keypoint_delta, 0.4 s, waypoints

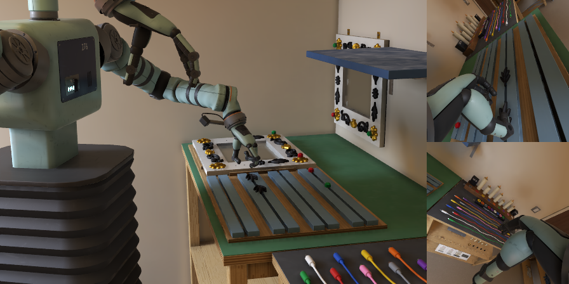R -80 101 787, 0 100 0, 98 0 -21, 81, tips 13 -10 103, 18 89 104, 3 90 105. L 74 434 1429, -2 100 1, -67 -3 74, 23, tips 13 -14 90, 14 -64 91, 5 -37 62. Base. Camera 495, -1 24 97, 100 3 0

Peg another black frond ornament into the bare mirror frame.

R500500499501500500501500500 L530512419496500473514498522t500500500i500500500m500500500 B500499499
